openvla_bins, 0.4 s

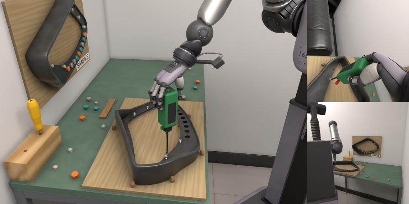R 41 4 728, -1 88 48, -85 24 -46, 37, tips 14 16 104, 18 65 106, 3 65 105, -10 66 102. Base. Camera 583, -1 -87 -49

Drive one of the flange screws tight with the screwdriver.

127 132 130 127 128 128 68 128 128 128 128 128 128 128 128 128 128 128 128 128 128 128
